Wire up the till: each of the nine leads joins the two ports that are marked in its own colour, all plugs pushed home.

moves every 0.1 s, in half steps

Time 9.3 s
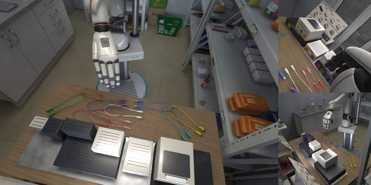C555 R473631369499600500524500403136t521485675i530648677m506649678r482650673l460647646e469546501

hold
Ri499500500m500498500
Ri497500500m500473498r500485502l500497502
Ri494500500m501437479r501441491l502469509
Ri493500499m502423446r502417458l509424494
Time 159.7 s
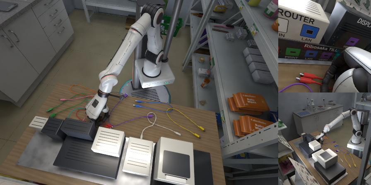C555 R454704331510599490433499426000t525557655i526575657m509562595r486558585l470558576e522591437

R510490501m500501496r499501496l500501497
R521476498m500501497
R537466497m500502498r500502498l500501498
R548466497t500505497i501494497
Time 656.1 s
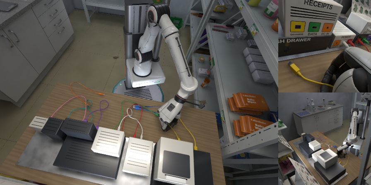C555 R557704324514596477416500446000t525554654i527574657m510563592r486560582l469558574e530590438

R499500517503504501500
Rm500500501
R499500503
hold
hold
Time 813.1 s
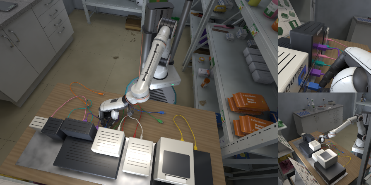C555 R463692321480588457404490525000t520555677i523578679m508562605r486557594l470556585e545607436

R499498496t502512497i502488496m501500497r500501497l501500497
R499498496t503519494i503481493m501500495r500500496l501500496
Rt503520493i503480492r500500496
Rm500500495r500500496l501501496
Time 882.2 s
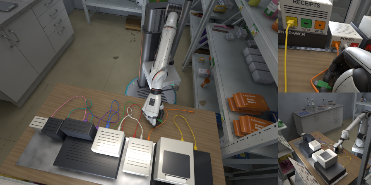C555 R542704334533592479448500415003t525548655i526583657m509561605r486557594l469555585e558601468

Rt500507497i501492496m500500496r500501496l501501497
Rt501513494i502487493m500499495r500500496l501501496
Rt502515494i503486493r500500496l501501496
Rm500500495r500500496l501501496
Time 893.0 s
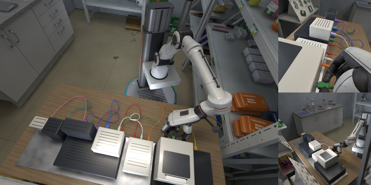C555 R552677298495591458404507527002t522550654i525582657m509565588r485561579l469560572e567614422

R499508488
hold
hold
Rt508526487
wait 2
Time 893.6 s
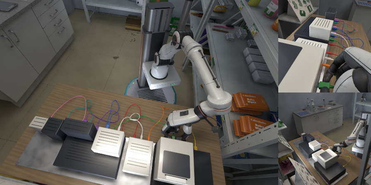C555 R552677298495590457404507528002t522551653i525582658m509565588r485561579l469560572e567614421

R502502499
R502498506
R502494513
R503492522
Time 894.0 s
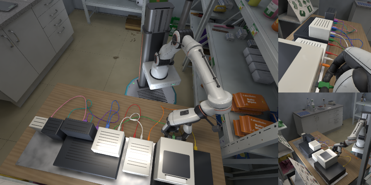C555 R552677299494590458404507527002t523550654i525582658m509565588r485561579l469560572e567613422

R502492532t507525488i505475483
R500496539t507520490i505478486m500500499r500501499l500500499
R499496527t506516493i503482489m500501497r500501498l500501498
Rm500500499l500501499
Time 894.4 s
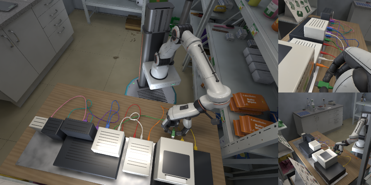C555 R553676305494590457404507527003t525550654i525582657m509565587r485562578l468560571e567610428

Rt504519491i504481488r500499500l501500501
Rt502516493i503485491r500500501l501500501
Rt502513495i503487493
Rm500500501l501500500
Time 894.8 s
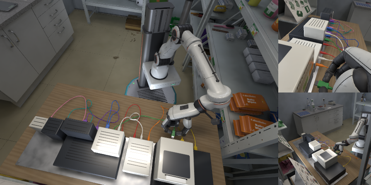C555 R553676305494591458404507528003t526549655i526582657m509565587r485562579l468560571e567610428

Ri502487493l501499501
hold
hold
hold
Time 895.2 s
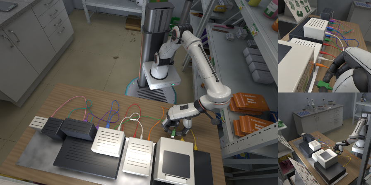C555 R553676305494591458404507528003t526549655i526581657m509565588r485562579l468559572e567610428

R487498513500498500500
R473496525498492501500
R470498530497480502500t502514493i503486492m500499501r500499500
R473502525497470502500t502517492i503484491
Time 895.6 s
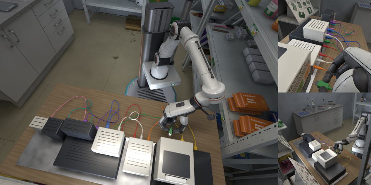C555 R550676308496590457403506523003t526549655i526581657m509565588r485562579l468559572e564607435

R477508523498466501500t502520490i504481489
R480514521497464502500t503523489i505479487
R485520520497462502500t503525487i505477485
R488522518496464501500t504527485i506474483
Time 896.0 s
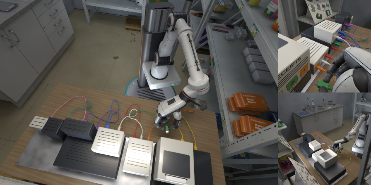C555 R546680313507589456400505493002t526549655i526581657m509564589r486561579l468559572e560603449

R491526516496464501500
R492528513497464502500t503527485
R494528509497464502500
R496526508496464501500
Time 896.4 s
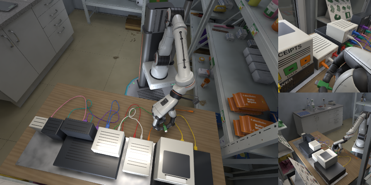C555 R545686315519588457406504467002t526549655i526581657m509564589r486561579l468559572e558601458

R499528506496464501500
R499530503496464501500
R503530501497464502500
R502528499496464501500
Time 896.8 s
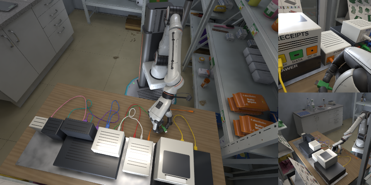C555 R545692316528588461417502445002t526549655i526581657m509564589r486561579l468559572e557601460

R502524499496472501500
R499522498496478501500
R500528500
R500534500
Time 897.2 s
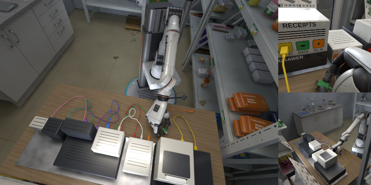C555 R546698316535587465429500430002t526549655i526581657m509564589r486561579l468559572e556601458

R501532502500500500500
R498522501t502524487i505478486m500501499r500501499
R498510501t501520490i504481489m500501497r500502497l500501498
Rt500516493i503485492m500501497
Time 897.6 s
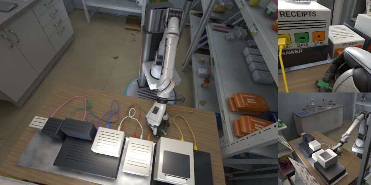C555 R546703316535587465429500429003t526549655i526581657m509565588r486562578l468560571e556602456

Rt500513494i503487493m500500499r500500499l500501499
Rm500500501l501500501
hold
hold
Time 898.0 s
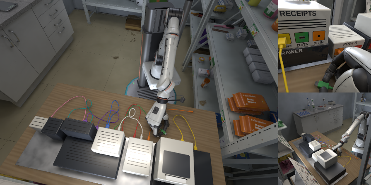C555 R546703316535587465429500430003t525549654i527582657m509565587r486562578l468560571e556602456

Rm500499502r499499501l501499501
Rt501509496i501492495m500498505r500497503l501499502
Rt500501499i499501498m500497510r500495507l502497507
Rt500495500i498507499m500499509r500497514l501497510
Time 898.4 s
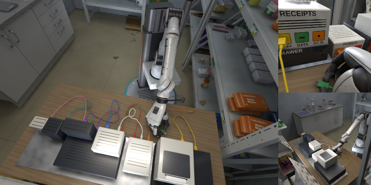C555 R546703316535587465429500430002t524549654i527582657m509563591r486560580l469559572e556602456

Rt500494501i498507500m500498511l501498507
Rt500494500i498506500m500500508
Rt500498500i499502500m500500506r500500504l500500502
Rt500499500l500500502
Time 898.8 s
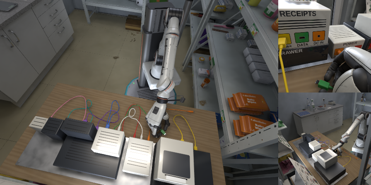C555 R546703316535587465429500430011t524543654i525590656m509561604r486557593l469556581e556602456

Ri500499500l500500502
Rl501500502
Rt500501500
R501498504505504504500l501499501
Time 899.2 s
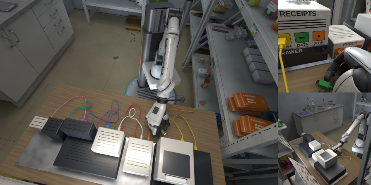C555 R546703316535587465429500430011t524543655i525590656m509561605r486557595l470556584e556602456

R500496507510510508500
R500494507509512511500r500500499
R501496504504508507500
hold
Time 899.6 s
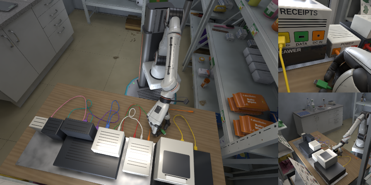C555 R546703317528590468424500435010t524544655i525590656m509561605r486557595l470555584e557602456

hold
hold
R498498501
Rt500503500i500496500
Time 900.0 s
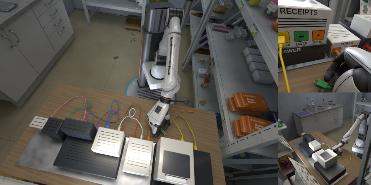C555 R546703317528591468424500435010t524544655i525590656m509561605r486557595l470555584e557602456

R500496500500504500500t500504500i501495500
R502496499500508500500t500504500i501495500
Rt500503500i501495500
Rt500502500i500495500
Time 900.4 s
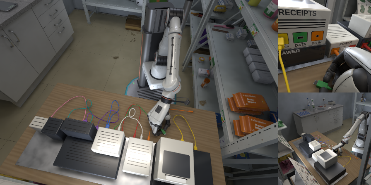C555 R546703317527591467422500437004t524548655i526585657m509561605r486557595l470555584e557602456

Rt500499500i499500500
Rt500502498i500496498m500500499r500500498
Rt501508496i502491495m500500496r500500496l500501497
Rt502515493i503485492m500499495r500500496l501501496
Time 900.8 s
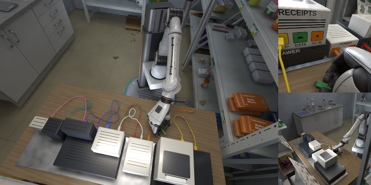C555 R546703317527591467422500437003t524548654i526583656m509561605r486557593l470555584e557602456

Rm500500495r500500496
Rm500500495r500500496l501501496
R501496502t502519491i503482490m500500495r500500496
R501488502t503526486i505476485m500500496r500501496l500501497
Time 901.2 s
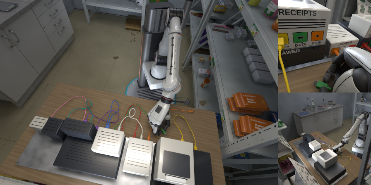C555 R546703317527591467422500437001t525549654i526582656m509561598r486557588l470557579e557602456

R501478502i505475485m500500496r500501496l500501497
R498474501t504527486i506474484m500500496r500501496l500501497
R500478500m500501496r500501496l500501497
R501488502l500501497
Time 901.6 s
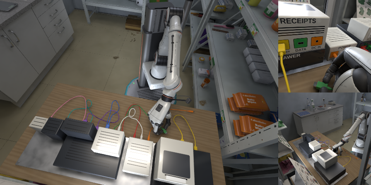C555 R546698317526591467422500437001t524549655i526581657m509561592r486558583l469558574e557601458

Rm500502498r499502498l500501498
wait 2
Rm500501499r500502498
hold
R498500501
R497500499
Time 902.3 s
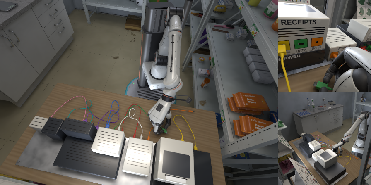C555 R546698317527591467422500437002t524549655i526581657m509564589r486561579l469559572e557601458

hold
hold
R500482500500504500500
R500468500500510500500
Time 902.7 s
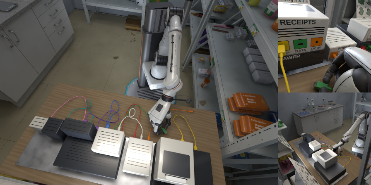C555 R546697317526591467421500438002t524549655i526581657m509564589r486561579l469559572e557601458

R502464499500520500500
R502470499499530498500
R502470499499534498500
R503468498499536498500
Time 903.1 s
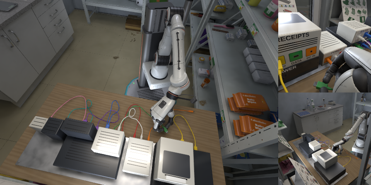C555 R546690316520590461411500455002t524549655i526581657m509564589r486561579l469559572e558601459

R504470495499536498500
R504470495499536498500
R504470495499536498500
R504472492499536498500
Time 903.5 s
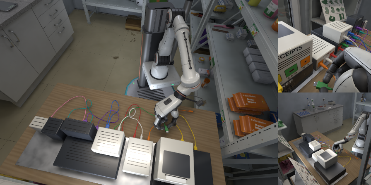C555 R546683315510589456402501480002t524549655i526581657m509564589r486561579l469559572e559602454

R505472489499536498500
R507474488499536498500
R510476486499536498500
R516480484499534498500
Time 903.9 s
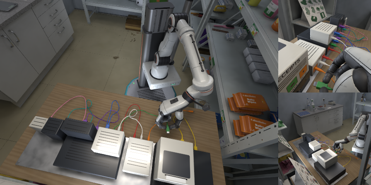C555 R547677312499588453400503507002t524549655i526581657m509564589r486561579l469559572e562604444

R522488483499526498500
R528498481499516498500
R528504481
R522504486
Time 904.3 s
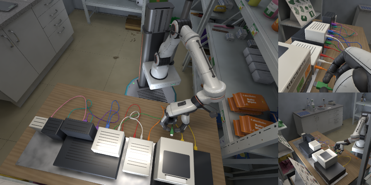C555 R552676308493588453402503521002t524549655i526581657m509564589r486561579l469559572e565607435

R512502492
hold
hold
hold
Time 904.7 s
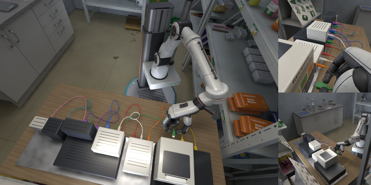C555 R554677307493588453402503520002t524549655i526581657m509564589r486561579l469559572e566608434

hold
hold
R499496503
hold
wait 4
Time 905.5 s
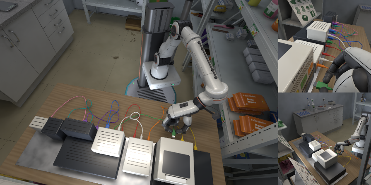C555 R554677307494588453402504520002t524549655i526581657m509564589r486561579l469559572e566608434

R495500489
R493500476501502497500
R492502470499502496500
R494502473
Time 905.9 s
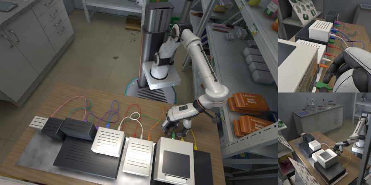C555 R553677302494588454402505521002t524549655i526581657m509564589r486561579l469559572e566609430

R497500485
hold
hold
hold
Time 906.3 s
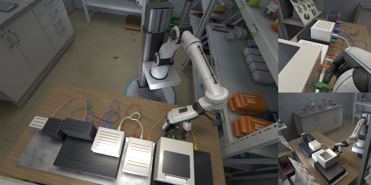C555 R552677300495588453402505521002t524549655i526581657m509564589r486561579l469559572e567610428

R500498500499500498500
R501496497
hold
R499498498
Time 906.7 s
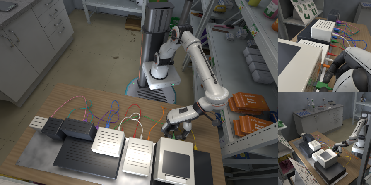C555 R553677300495588453402506521002t524549655i526581657m509564589r486561579l469559572e567610428

R499498498
R498498497
hold
hold
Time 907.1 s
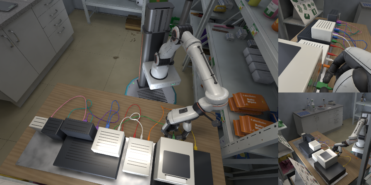C555 R552677299495588453402506521002t523549655i526581657m509564589r486561579l469559572e567611428

hold
R499498498501502502500
R501498497499504503500
R501500497
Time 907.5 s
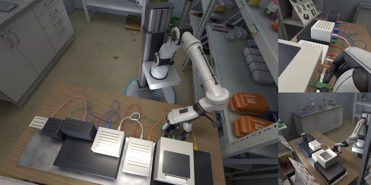C555 R552677299494588453403505523002t523550654i526582657m509564589r486561579l469559572e567611427

R499498496500502500500
hold
R498498494
hold
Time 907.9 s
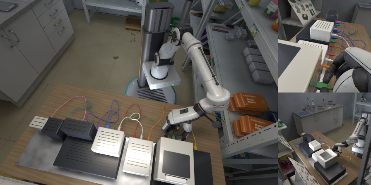C555 R552677299493588453403505524002t523550654i526582657m509564589r486561579l469559572e567612426

hold
Rt507527486i506474482
hold
hold
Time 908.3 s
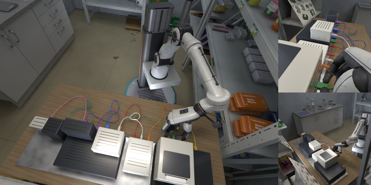C555 R552677299493588453403505524002t522550654i525582657m509564589r486561579l469559572e567612426

R499500496498502501500
R501502494498504501500
R500502493
R499502491500502500500
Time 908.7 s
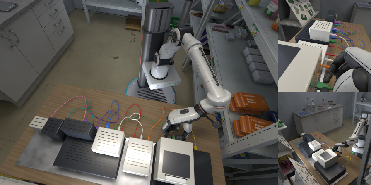C555 R552677299492588453404505526002t522550654i525582657m509564589r486561579l469559572e567612425

R497502488
R498502487
R499502488t506526485
hold
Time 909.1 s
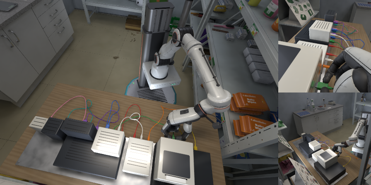C555 R552677298492588453404506527002t522550654i525582657m509564589r486561579l469559572e568612424

hold
R500502493
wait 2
R500500493
hold
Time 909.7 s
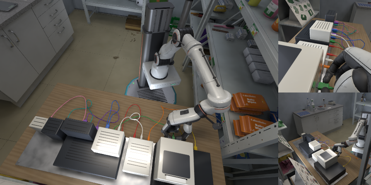C555 R552677298492588453404506527002t520550654i525582657m509564589r486561579l469559572e568613424

R499500491
R498500489
R498500487
R498500487
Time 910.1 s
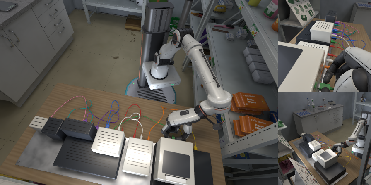C555 R552677296492588453404505526002t520550654i525582657m509564589r486561579l469559572e568613423

hold
hold
hold
hold
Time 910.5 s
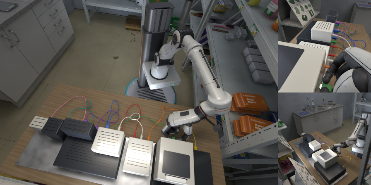C555 R552677296492588453404505526002t521550654i526582657m509564589r486561579l469559572e568613423

hold
hold
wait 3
R497502499496494501500
R497502499494490502500
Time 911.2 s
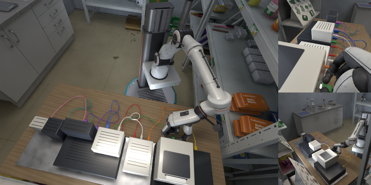C555 R552677296492587452403505525002t521550654i526582657m509564589r486561579l469559572e567613424

R497502499496494501500
hold
R498500497
hold
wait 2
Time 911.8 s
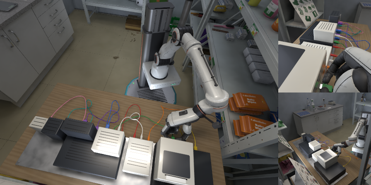C555 R551677296494586450403506522002t522550654i526582657m509564589r486561579l469559572e567612425

R498500497499500506500t506528484i506473482
R499500496501500509500t506529483
R498500494501500504500
R498502497499500498500i506472481
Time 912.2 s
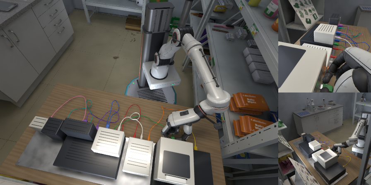C555 R551676295491586450402502522002t520550654i526582657m509564589r486561579l469559572e568612425

R498504497
hold
hold
hold
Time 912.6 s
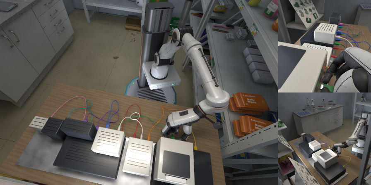C555 R551676295492586449402504522001t520550654i526582657m509564589r486561579l469559572e567612425

hold
hold
R498502497
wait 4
R499500503
